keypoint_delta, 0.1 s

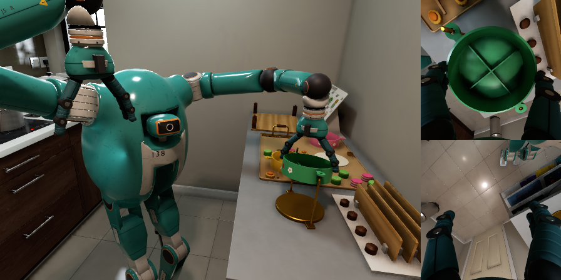R -230 162 516, 0 100 0, 66 0 75, 126, tips 0 -75 146, 12 74 147, -12 74 147. L 313 344 727, 7 100 4, 75 -2 -66, 126, tips 0 83 141, 12 -78 144, -12 -79 143. Base. Camera 519, 1 36 93, 100 -3 0

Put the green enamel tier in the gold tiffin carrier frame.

R500500500 L500504500t500471510i500522507m500523507 B500500500
